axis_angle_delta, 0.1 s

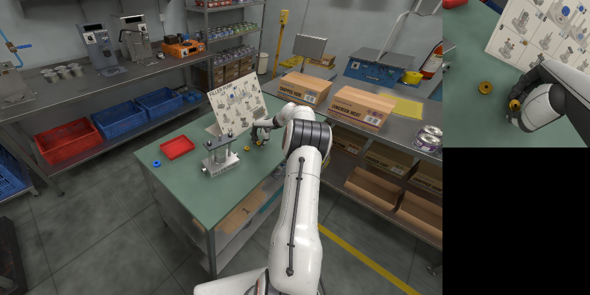R 792 -254 22, 1 2 -100, 94 34 2, 23, tips 21 44 176, 34 86 178, 8 90 178, -14 61 79, -31 59 72. Base. Head -13 42. Camera 24 137 744, 72 -16 -67, -22 -98 0

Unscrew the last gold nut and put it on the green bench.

position: 0.0 0.0 0.1; rotation: 0.10 -0.98 0.17 0.1; gripper: 2.4; thumb: 0.0 -0.1 0.0; index: 0.0 0.1 0.0; middle: 0.0 0.1 0.0; ring: 0.0 0.0 0.0; little: 0.1 0.0 0.1
base: 0.0 0.0 0.0
head: -0.1 0.0
